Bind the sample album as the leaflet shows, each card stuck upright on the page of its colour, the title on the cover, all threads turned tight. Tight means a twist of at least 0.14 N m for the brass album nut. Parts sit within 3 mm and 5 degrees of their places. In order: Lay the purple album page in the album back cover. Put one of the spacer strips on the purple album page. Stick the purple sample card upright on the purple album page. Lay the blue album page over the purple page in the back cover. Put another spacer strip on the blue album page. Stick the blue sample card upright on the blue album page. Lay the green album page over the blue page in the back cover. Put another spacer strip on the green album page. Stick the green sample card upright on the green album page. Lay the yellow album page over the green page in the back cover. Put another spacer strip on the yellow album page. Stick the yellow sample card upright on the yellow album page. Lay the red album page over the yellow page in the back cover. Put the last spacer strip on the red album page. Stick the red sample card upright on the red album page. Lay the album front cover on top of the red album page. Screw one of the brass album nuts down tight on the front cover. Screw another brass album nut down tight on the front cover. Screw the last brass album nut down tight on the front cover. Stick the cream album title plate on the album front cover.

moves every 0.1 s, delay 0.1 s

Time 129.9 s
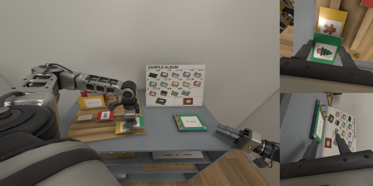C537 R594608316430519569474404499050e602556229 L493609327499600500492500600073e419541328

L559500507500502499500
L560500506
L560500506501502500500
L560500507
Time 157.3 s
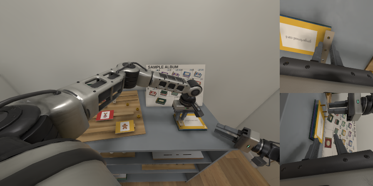C537 R594608317431518570476403501040e601556229 L554613333500600500400500499022e484540329

hold
hold
L500500500
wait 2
L500501500500499500500
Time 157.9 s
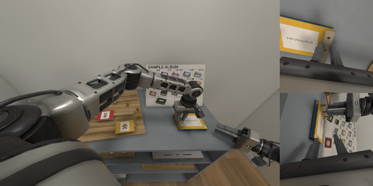C537 R594608317431518570476403501040e601556229 L554613333500600500400500499022e484541329

L500502500
L500503500
L500505500
L500506500
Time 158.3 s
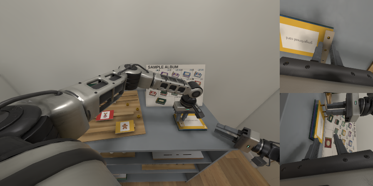C537 R594608317431518570476403501040e601556229 L554615333500600500400500498022e484541329

L500506500
L500505500
L500505500
L500505500
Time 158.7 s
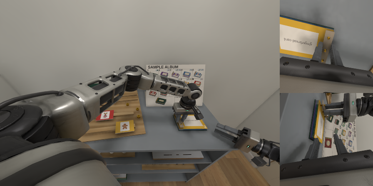C537 R594608317431518570476403501040e601556229 L554617333500600500400500498022e485543329

L500505500
L500507500
L500507500
hold
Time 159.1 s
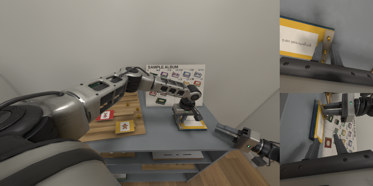C537 R594608317431518570476403501040e602556229 L554619333500600500400500498022e485544328

hold
L500502500
hold
L500502500500500500510
